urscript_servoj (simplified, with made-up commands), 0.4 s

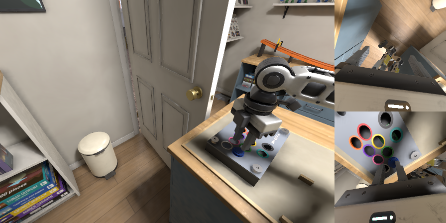R joints 62 84 -56 128 92 -97 139, 318 -335 95, 0 0 -100, -100 10 0, 29. L joints 110 95 -80 133 -69 113 -93, 250 359 195, 0 0 -100, 71 -70 0, 110. Torso joints 389. Base. Camera 122 -29 417, 76 -27 -59, -34 -94 0
right: servoj([1.0793, 1.4697, -0.9731, 2.2387, 1.5977, -1.6868, 2.4267])
right: rq_move(187)
left: servoj([1.9275, 1.6607, -1.3900, 2.3211, -1.2114, 1.9750, -1.6156])
left: rq_move(0)
set_torso([0.389])
set_base([0.000, 0.000, 0.0000])

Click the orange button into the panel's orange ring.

right: servoj([1.1483, 1.3845, -1.0257, 1.8799, 1.5372, -1.7197, 1.9956])
left: servoj([1.9234, 1.6646, -1.3950, 2.3251, -1.2179, 1.9681, -1.6182])
set_torso([0.391])
set_base([0.000, 0.000, -0.0002])
